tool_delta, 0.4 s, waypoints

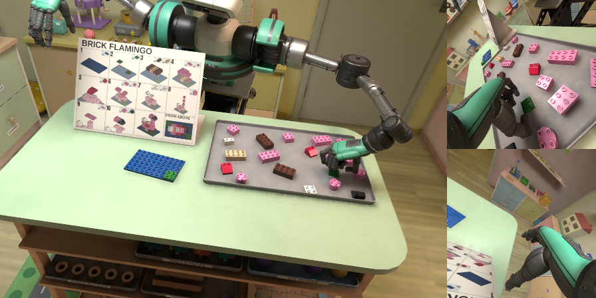R -454 393 964, 0 100 0, -29 0 -96, 96, tips 15 -12 123, 21 106 124, 4 106 125, -13 107 122, -28 104 102. L 400 673 756, 0 100 0, 94 0 -33, 28, tips 16 -17 107, 16 -77 107, 6 -44 75, -10 -41 66, -22 -39 59. Base. Camera 1499, 5 63 77, 100 -7 0

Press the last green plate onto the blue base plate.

R500500500500500500500t500500500 L501496503500500498499t500500500i500500500m500500500r500500499l500500500 B500500500
